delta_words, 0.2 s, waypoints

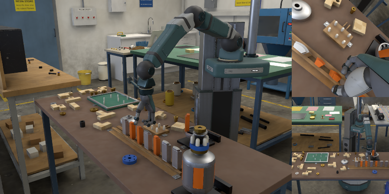R -42 458 1105, -51 80 -32, 68 60 42, 21, tips 15 37 124, 23 71 99, 5 74 104. Base. Camera 569, -1 29 96, 100 2 0

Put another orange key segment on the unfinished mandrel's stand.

R down 14 close 1t500501500i500499500m500499500 B500500500
